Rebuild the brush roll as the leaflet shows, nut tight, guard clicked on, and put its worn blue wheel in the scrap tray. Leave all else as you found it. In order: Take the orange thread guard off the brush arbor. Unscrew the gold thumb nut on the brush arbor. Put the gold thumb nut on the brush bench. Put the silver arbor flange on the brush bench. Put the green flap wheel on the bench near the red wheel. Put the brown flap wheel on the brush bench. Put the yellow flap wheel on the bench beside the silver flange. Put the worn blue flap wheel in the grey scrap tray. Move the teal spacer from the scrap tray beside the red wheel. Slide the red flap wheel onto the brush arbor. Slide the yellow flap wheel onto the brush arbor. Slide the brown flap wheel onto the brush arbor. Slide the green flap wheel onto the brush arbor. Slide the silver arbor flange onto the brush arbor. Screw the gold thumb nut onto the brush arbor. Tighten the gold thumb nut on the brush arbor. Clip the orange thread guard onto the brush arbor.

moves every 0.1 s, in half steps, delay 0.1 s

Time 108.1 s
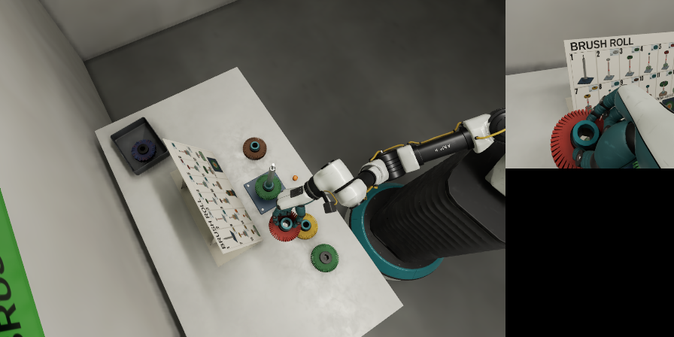C569 R530726297495586450401500511023t516521624i515573626m506545563r490543556l478542551e619730347

R485408576500496500500
R484418582500496500500
R481424589500496500500
R480436594
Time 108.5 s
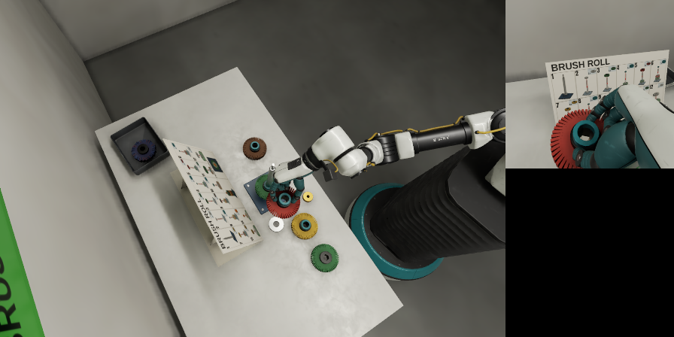C569 R527709312496587450400501508023t516521624i515573626m506545563r490543556l478542551e612719357

R479450600
R482474593
R485494579
R489516553
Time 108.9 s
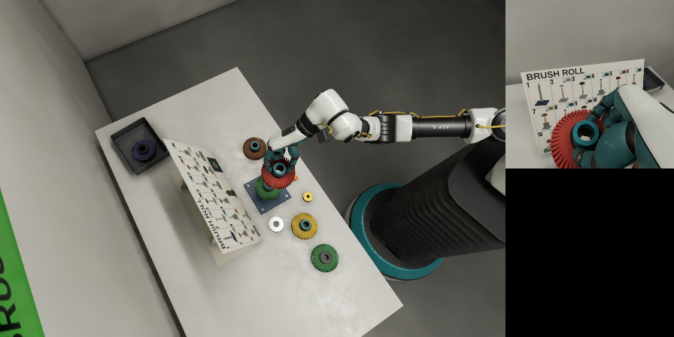C569 R523699332497587450400501507023t516521624i515573626m506545563r490543556l478542551e609710371

R494524530
R500518512
hold
hold
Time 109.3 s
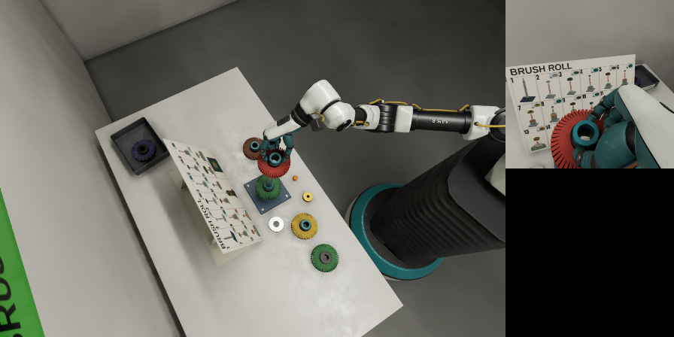C569 R521704339497587450400501507023t516521624i515573626m506545563r490543556l478542551e611710379

hold
hold
R503508501501502502500
R504520500501504502500
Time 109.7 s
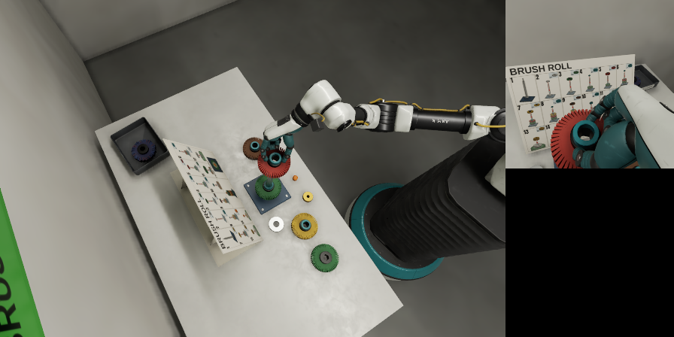C569 R521704339497587450400500507023t516521624i515573626m506545563r490543556l478542551e611710380

R504536500
R504542500
R504540502
R504532502
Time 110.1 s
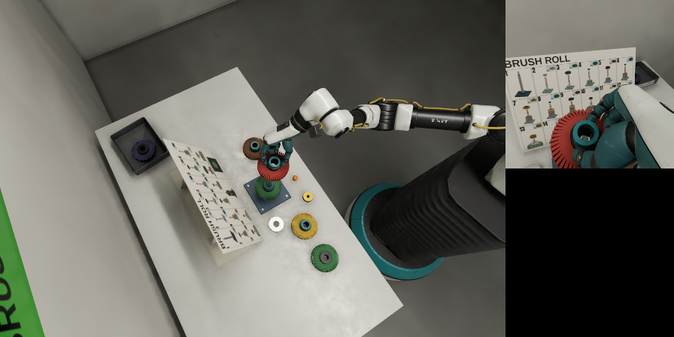C569 R521712339496587451400500509023t516521624i515573626m506545563r490543556l478542551e613713383

R504524500t503518496i502481495
R503524498
R504534500
R503550501
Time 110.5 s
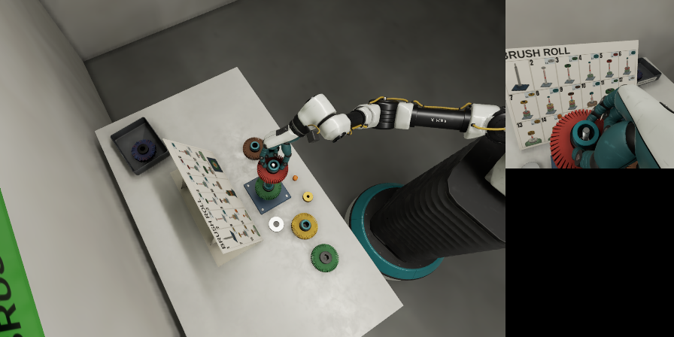C569 R521718339495587451400500509023t517520624i515573625m506545563r490543556l478542551e615715386

R503568501
R503584501
R504594500
R504592500
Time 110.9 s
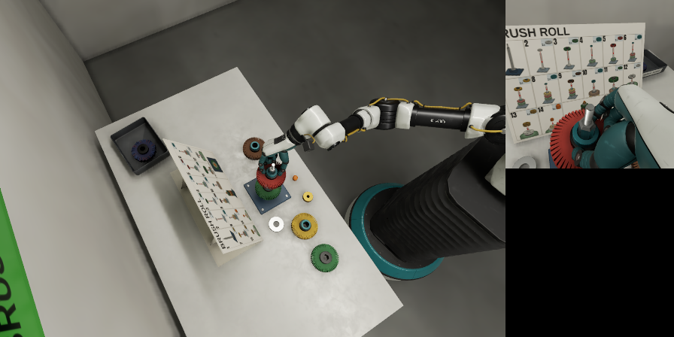C569 R521734340496587451400500509023t517520624i515573625m506545563r490543556l478542551e619719389

R504584500
R503572501
R504556500
R504540500
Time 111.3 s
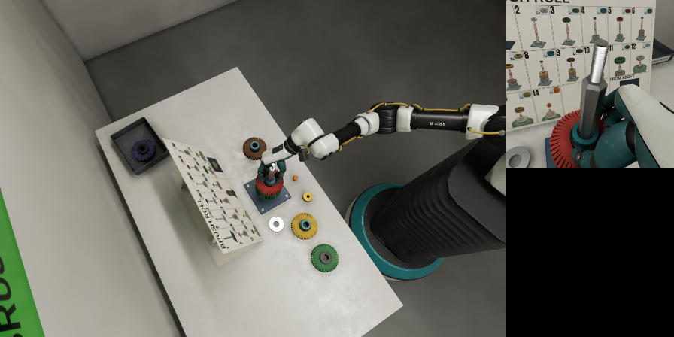C569 R521751339496587451400500509023t517520624i515573625m506545563r490543556l478542551e623726389

R504520500
hold
Rt500519496
hold
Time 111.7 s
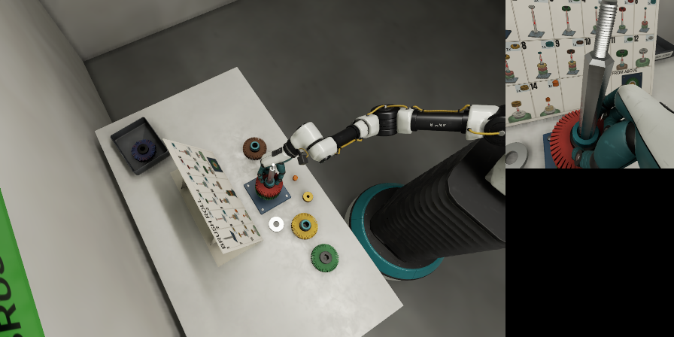C569 R521755339495587451400500509023t517521624i515573625m506545563r490543556l478542551e624728388

hold
R503496501t500510498i501491498
R503494501t501500500i500499500
Rt500498500i500502500
R502490503t500496500i500504500
R504480517t500493500i500508500m500499503r500499502l500499501
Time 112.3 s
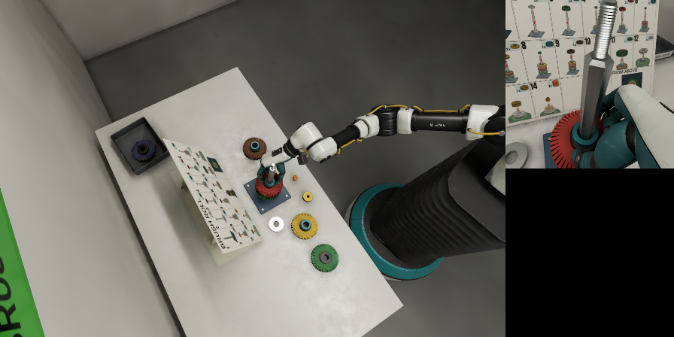C569 R521755339496587451400500509026t516518624i515575625m506545563r490543556l478542551e624728388

R506470534t499493500m500500506r500497503l501497503
R509468554498502501500t499496500i500503500m500500506r500498506l500498505
R510472563500506500500m500500506r500499504l500499503
R510478548500514500500m500499505l500500502
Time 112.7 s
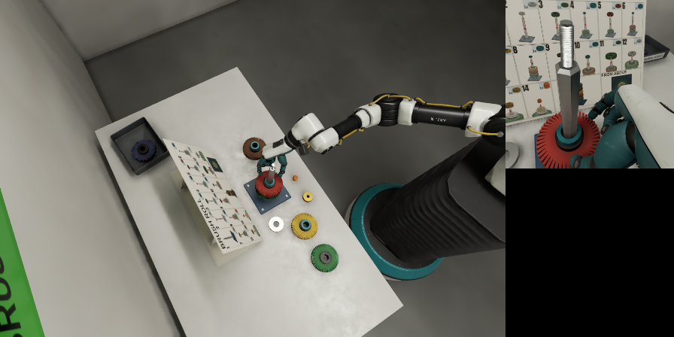C569 R522751347495587450400500510036t516512624i515582625m506544569r490540561l478539555e624723396

R512484526500520500500m500499504r500500502l500501503
R515490509499524498500
R519490504500526500500r500500502
R525490498500528500500r500500502l501500501
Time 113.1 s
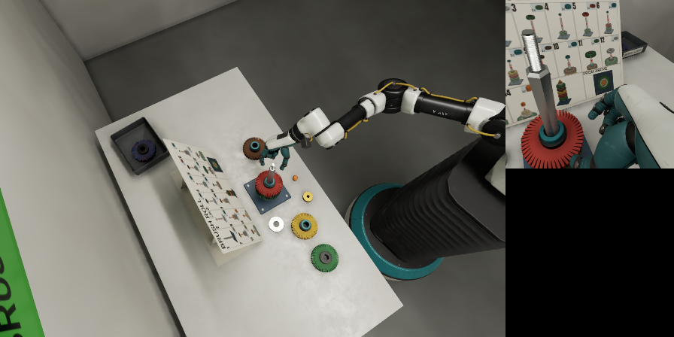C569 R523748353488587451403500524035t515512624i515581625m506543574r490540563l478540558e627716405

R532490494500526500500r500500502
R545490481500526500500r500500502
R556490466500524500500l500499501
R568494444500518500500
